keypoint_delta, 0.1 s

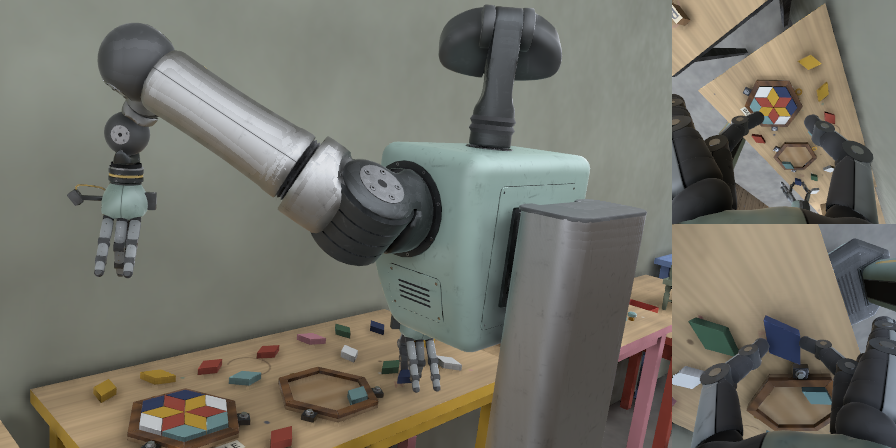R 223 599 1361, 0 100 0, 27 1 -96, 34, tips 0 -27 145, 23 97 134, 0 25 146, -23 94 137. L -356 343 1143, 0 100 0, -15 0 99, 47, tips 0 34 145, 23 -103 129, 0 -31 147, -23 -103 129. Base. Camera 646, 2 20 98, 100 -10 0

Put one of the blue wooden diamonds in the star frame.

R464477500507499486491499513t500506498i500493505m500491498r500496502 L500500500501500495500500504t500500500i500500500m500500500r500500500 B500500500
